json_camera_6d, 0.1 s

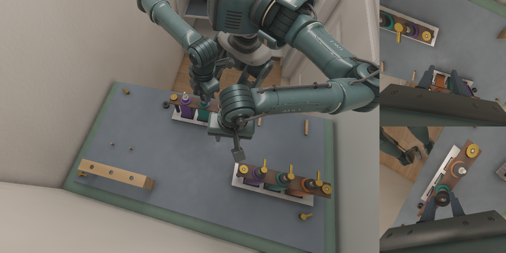R 53 -113 684, 9 39 92, 53 76 -38, 32. L 112 37 562, 9 39 91, -98 -10 15, 41. Base. Camera 783, -9 -39 -91
{"right": {"position": [0.053, -0.113, 0.684], "rotation": [0.844, -0.518, 0.140, 0.529, 0.761, -0.375], "gripper": 0.032}, "left": {"position": [0.112, 0.037, 0.562], "rotation": [-0.152, 0.914, -0.377, -0.984, -0.104, 0.147], "gripper": 0.041}, "base": [0.000, 0.000, 0.000]}

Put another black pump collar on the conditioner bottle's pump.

{"right": {"position": [0.055, -0.106, 0.699], "rotation": [0.844, -0.518, 0.139, 0.529, 0.761, -0.376], "gripper": 0.026}, "left": {"position": [0.112, 0.037, 0.562], "rotation": [-0.153, 0.913, -0.377, -0.984, -0.104, 0.147], "gripper": 0.041}, "base": [0.000, 0.000, 0.000]}
